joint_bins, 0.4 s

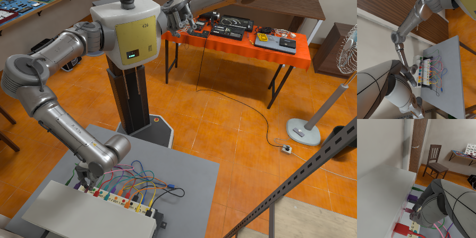R joints 90 66 -114 79 -92 93 4, 578 -503 179, 23 -32 -92, -85 -52 -3, 0, tips 17 40 134, 17 60 136, 7 49 68, -11 46 60. L joints 102 63 -43 134 106 -71 -3, 444 32 567, 51 0 -86, 13 99 8, 16, tips 16 -28 122, 18 -74 124, 7 -47 80, -11 -44 71. Torso joints 770. Base. Camera 998 -435 923, -50 42 -76, 60 80 4

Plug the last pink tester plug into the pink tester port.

127 128 128 124 128 127 125 0 128 128 128 128 128 128 128 128 128 128 128 128 128 128 128 128 128 128 128 39 128 128 128 128 128 128 128 128 128 128 128 128 128 128 128 128
